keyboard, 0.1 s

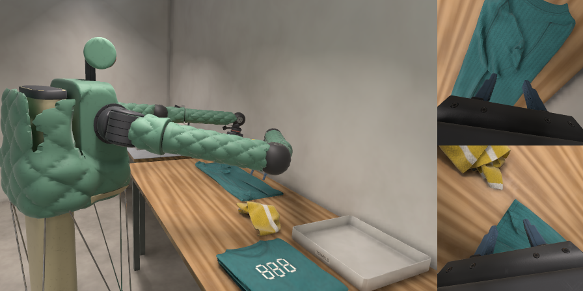R 223 516 1580, -32 93 -16, -93 -28 23, 55. L 104 509 2035, -17 98 -9, 70 18 69, 55. Base. Camera 644, 1 23 97, 100 -5 0

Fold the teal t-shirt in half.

R> d7 f1 w4 i1 q1 l1 x3 L> s12 i1 q4 x2
